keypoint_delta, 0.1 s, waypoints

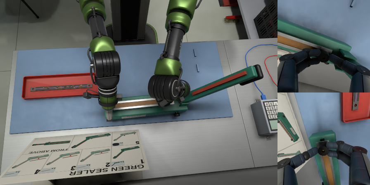R -58 805 213, 0 100 0, -2 0 100, 19, tips 0 -22 130, 12 15 131, -12 15 131. L 177 804 238, 0 100 0, 93 0 37, 19, tips 0 20 130, 12 -16 131, -12 -15 131. Base. Camera 1756, 6 95 32, 100 -6 0

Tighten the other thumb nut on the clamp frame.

R501500499494500517504500485t500506497i500497498m500497498 L500500500487500490515500511t500492495i500505497m500504497 B500501500
